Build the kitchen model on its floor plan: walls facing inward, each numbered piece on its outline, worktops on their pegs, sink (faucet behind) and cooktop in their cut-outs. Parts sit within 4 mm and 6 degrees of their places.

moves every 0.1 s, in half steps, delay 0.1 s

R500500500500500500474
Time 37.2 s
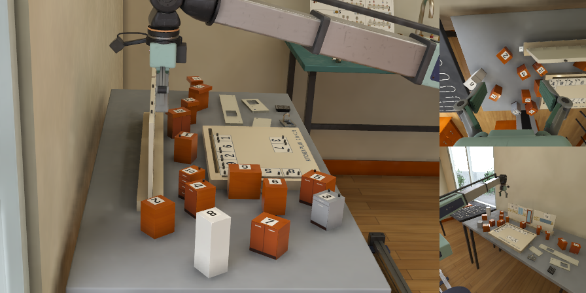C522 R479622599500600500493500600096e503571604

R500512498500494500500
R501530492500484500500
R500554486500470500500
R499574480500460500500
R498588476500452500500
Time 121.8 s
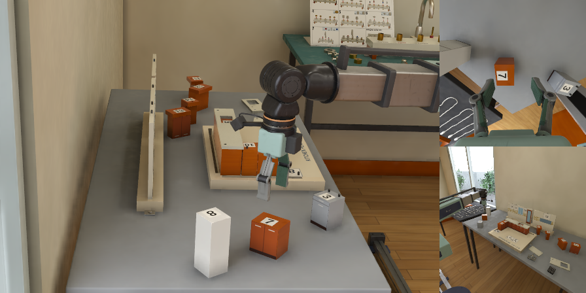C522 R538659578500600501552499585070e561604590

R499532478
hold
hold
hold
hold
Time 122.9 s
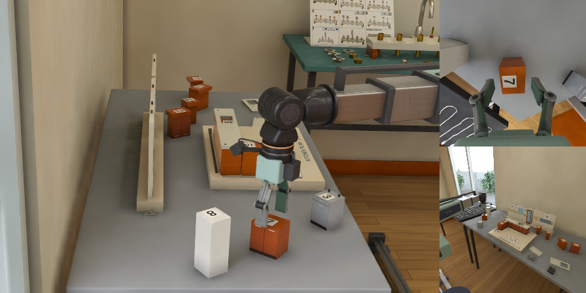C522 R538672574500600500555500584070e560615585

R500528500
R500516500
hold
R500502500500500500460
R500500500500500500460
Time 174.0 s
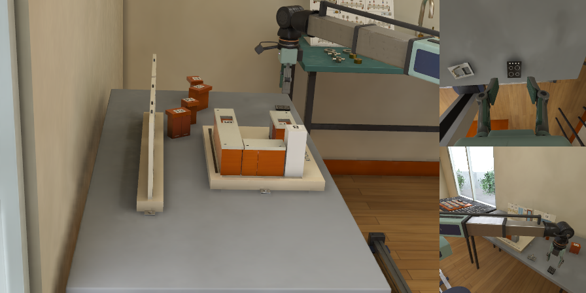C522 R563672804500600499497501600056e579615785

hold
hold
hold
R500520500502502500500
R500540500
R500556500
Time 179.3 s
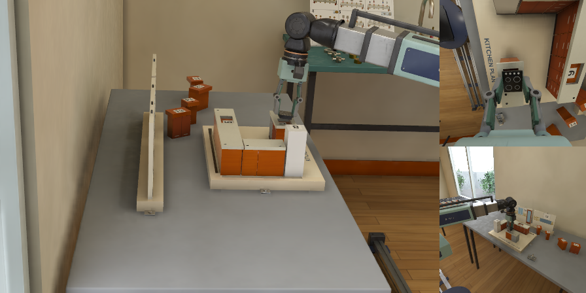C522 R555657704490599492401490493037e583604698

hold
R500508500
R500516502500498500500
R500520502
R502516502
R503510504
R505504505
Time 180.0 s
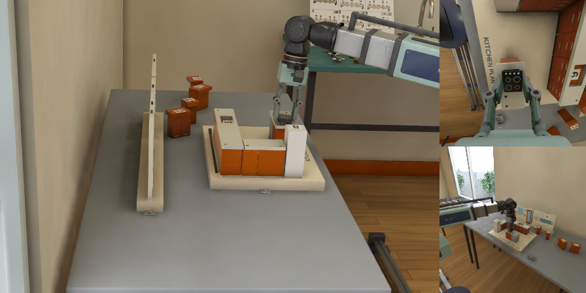C522 R555660704490599492401490492037e583606698

R503504504505500493500
R500506500512500486500
R497510496514500484500
R495510497514500484500
R498508498
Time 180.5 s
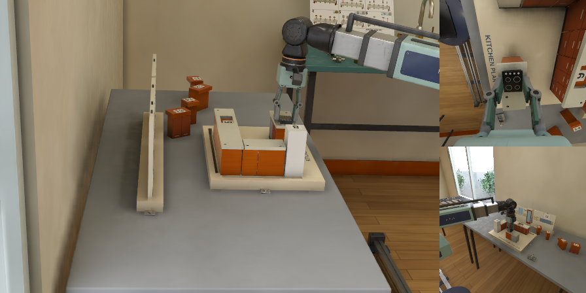C522 R555661704495600496400495492037e581607697

hold
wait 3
R500502500500500500510
hold
hold
hold
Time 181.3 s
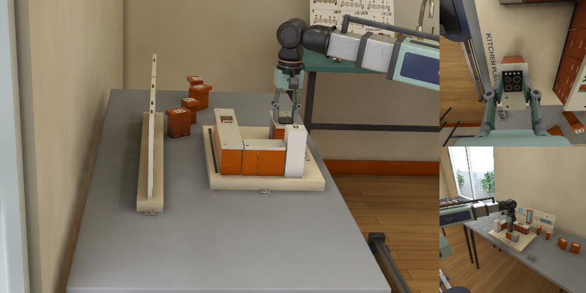C522 R555662704500600500400500492037e578607695

hold
hold
R500500500
hold
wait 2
R500476502500502500500
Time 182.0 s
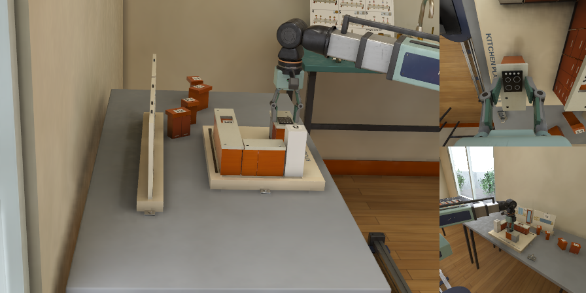C522 R555662704500600500400500492047e578607695

R501456508500506500500
R504452526500516500500
R507466546500528500531
R509486563500540500500
R511502573500546500500
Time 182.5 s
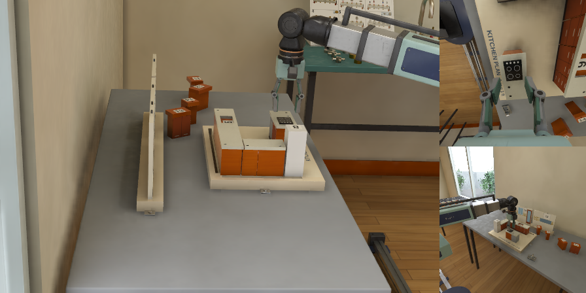C522 R556656708500600500400500501048e578602697

R512510581500550500500
R512514583500552500500
R513514585500552500500
R513516585502552500500
R514516583502552500500
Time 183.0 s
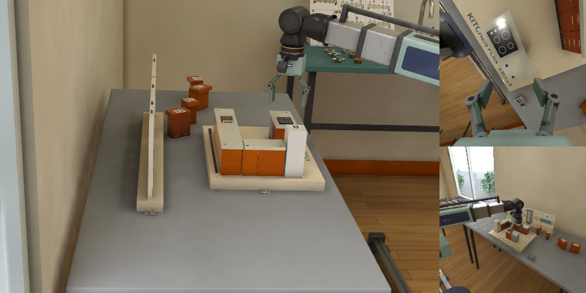C522 R558658726500600500408500538078e580604713

R514516583502552500500
R514514583500552500500
R512514583500552500500
R513514585500552500500
R513516585500552500500
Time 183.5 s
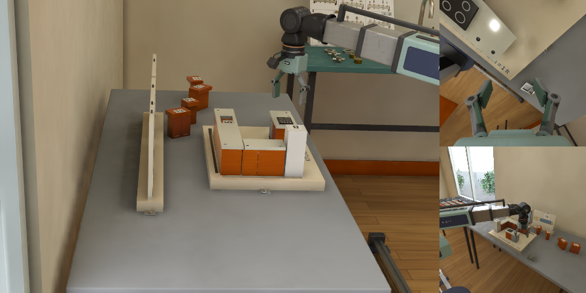C522 R561661742500600500427500568078e581606728

R513516585500552500500
R512516583500552500500
R512514583500552500500
R512516583502552498500
R512520579502548498500
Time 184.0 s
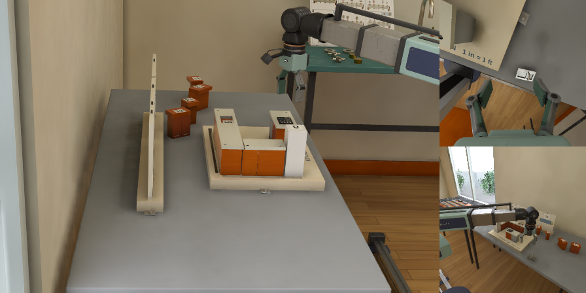C522 R563664759500600500455500589078e582609743

R510528569502542500500
R510540551500532500500
R507546531500520500500
R502538516
hold
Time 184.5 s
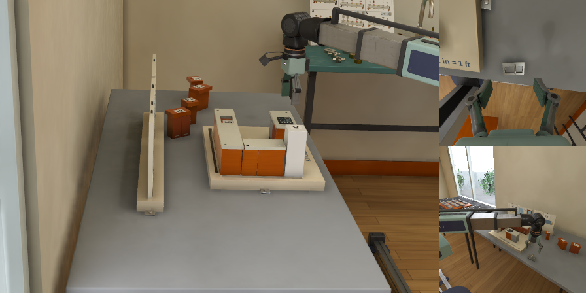C522 R564671769500600500475500597078e582614751

hold
hold
hold
R500524498
R502548498
R502566498
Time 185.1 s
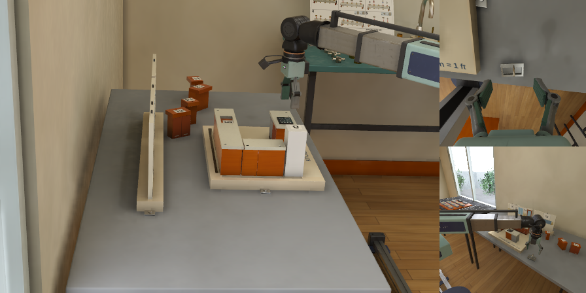C522 R564674769500600500475500597078e582618751

R502572500
R500562500
R500550500
R500530500
R500516500
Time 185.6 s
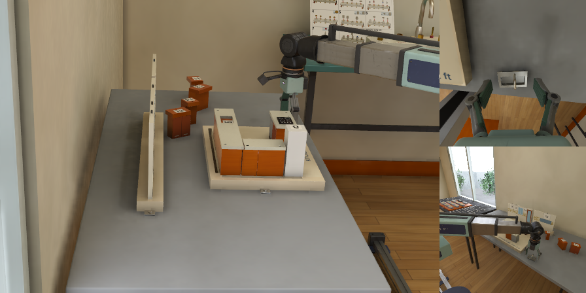C522 R565685769500600500475500597078e582627751

hold
R500502500500500500460
R500500500500500500460
R500500500500500500460
R500500500500500500460
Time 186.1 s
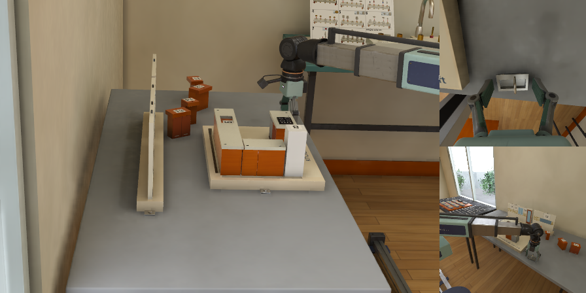C522 R565687769500600500475500597065e582628751

R500502500500500500490
R500500500500500500490
R500500500500500500490
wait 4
R497472496
R492446489
R477424469502502500500
R462416447502504498500
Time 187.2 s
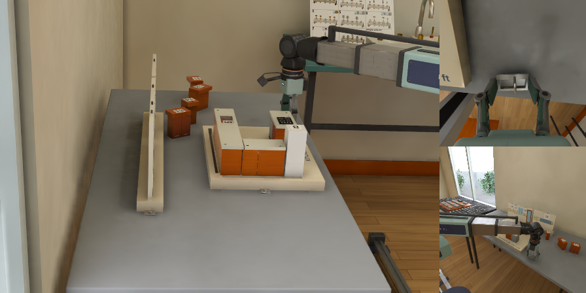C522 R564682768500600500475500597059e582623750

R444418423504506497500
R432420409503506495500
R425424400503508495500
R422426394503508495500
R421432392502508498500
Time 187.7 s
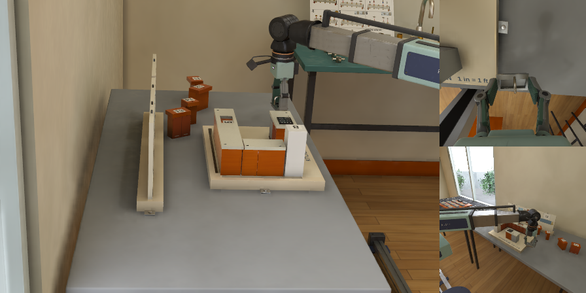C522 R554668754502600502479498598059e572612738

R419438389502508498500
R417448387503508495500
R414458383503508495500
R414468381503510495500
R411472380503510495500
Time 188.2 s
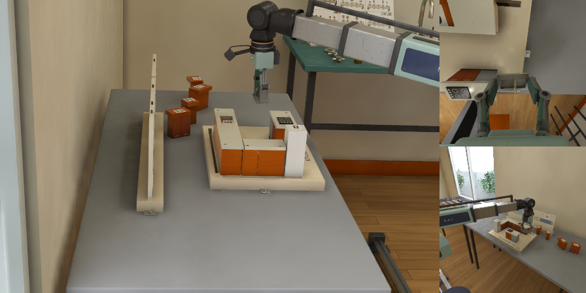C522 R538656733505600505484496599059e557602718

R412476382503510495500
R414480385503508495500
R426492400501508496500
R441508418
R460528445500504498500
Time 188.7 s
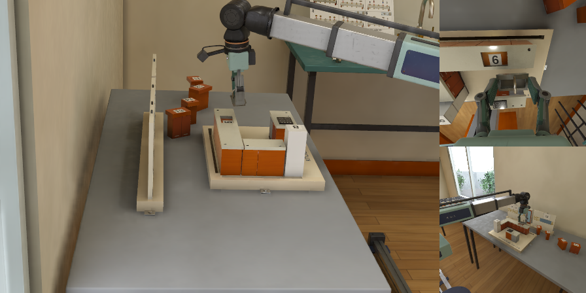C522 R521652710509599507490494599059e540598698

R477542467
R490536485
hold
hold
R500504500
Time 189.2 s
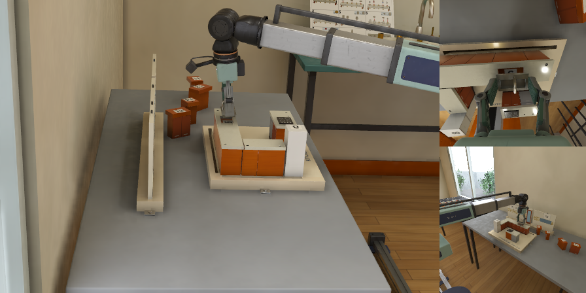C522 R516657702510599507492494599059e534603692

hold
hold
R498508500
R498514500500502500500
R498518500
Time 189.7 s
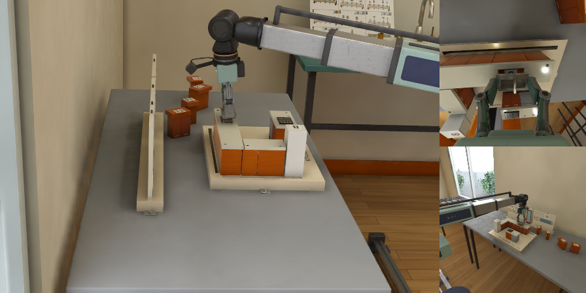C522 R516658702510599507492494599059e534604692

R498516500
R497510496
R497506494500500502500
R497504494495500509500
R500506498492500513500
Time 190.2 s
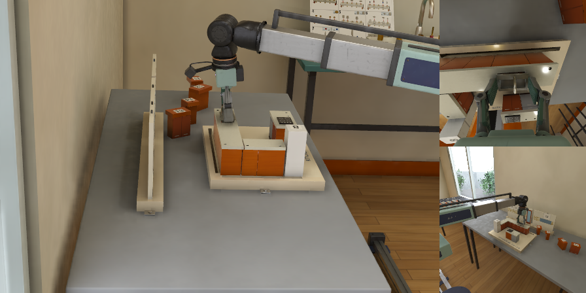C522 R516661702510599507493494600059e534606692

R502508502488500516500
R503512504490500516500
hold
R502506502497500507500
hold
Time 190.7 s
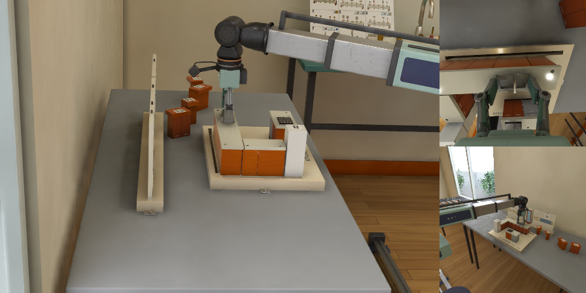C522 R516662702501600501493499600059e539607694

hold
hold
R500500500500500500510
hold
hold
